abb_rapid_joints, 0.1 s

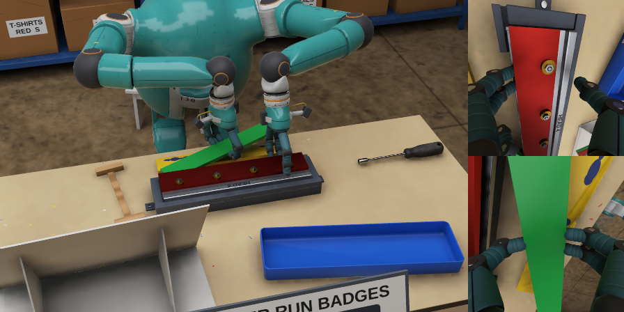R joints 128 46 -80 97 -76 88 56, 487 -11 35, 0 2 -100, -92 -39 -1, 44, tips 0 -32 131, 12 29 130, -12 29 131. L joints 127 57 -79 95 -93 85 65, 604 105 66, 32 1 -95, 95 -2 32, 80, tips 0 49 146, 12 -48 146, -12 -48 146. Torso joints 347. Base. Camera 1699 -270 1021, -76 18 -63, 23 97 -1
T_ROB_R: MoveAbsJ [128.4,45.9,-79.8,96.8,-76.3,88.0,55.7], vmax, fine, tool0;
T_ROB_R: g_MoveTo 43.9;
T_ROB_R: Set_thumb [0.0,-32.1,131.2];
T_ROB_R: Set_index [11.5,28.9,130.3];
T_ROB_R: Set_middle [-11.5,28.9,130.7];
T_ROB_L: MoveAbsJ [126.6,57.3,-78.7,94.8,-93.3,84.8,65.5], vmax, fine, tool0;
T_ROB_L: g_MoveTo 79.5;
T_ROB_L: Set_thumb [0.0,48.8,145.7];
T_ROB_L: Set_index [11.5,-47.8,146.4];
T_ROB_L: Set_middle [-11.5,-47.7,146.4];
Set_torso [346.7];
Set_base [0.0,0.0,0.0];

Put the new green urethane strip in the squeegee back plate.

T_ROB_R: MoveAbsJ [128.4,46.9,-80.1,96.4,-76.8,88.8,54.2], vmax, fine, tool0;
T_ROB_R: g_MoveTo 29.0;
T_ROB_R: Set_thumb [0.0,-15.5,124.5];
T_ROB_R: Set_index [11.5,15.0,125.8];
T_ROB_R: Set_middle [-11.5,14.9,125.1];
T_ROB_L: MoveAbsJ [126.7,58.3,-78.3,97.0,-94.2,84.6,67.4], vmax, fine, tool0;
T_ROB_L: g_MoveTo 54.9;
T_ROB_L: Set_index [11.5,-23.3,143.5];
T_ROB_L: Set_middle [-11.5,-24.0,143.6];
Set_base [0.1,0.0,0.0];
